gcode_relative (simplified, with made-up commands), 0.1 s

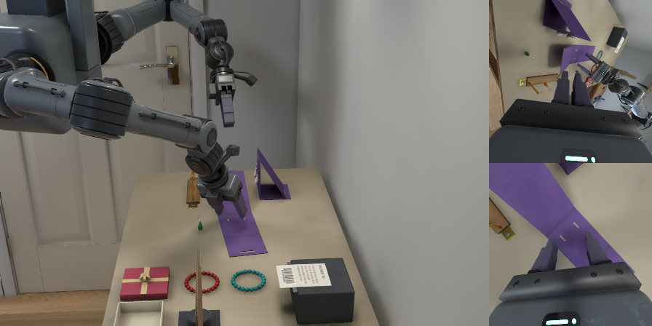R 476 -57 41, 18 44 -88, 97 -21 9, 54. L 417 186 181, 27 -66 -70, 27 -64 72, 12. Base. Camera 794 -1386 798, -19 89 -42, 98 20 -1

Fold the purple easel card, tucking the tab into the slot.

T1 G91 G1 X0.7 Y-15.3 Z0.8 A2.5 B-1.5 C-8.7 S13.9
T2 G91 G1 X-0.3 Y-8.3 Z-12.4
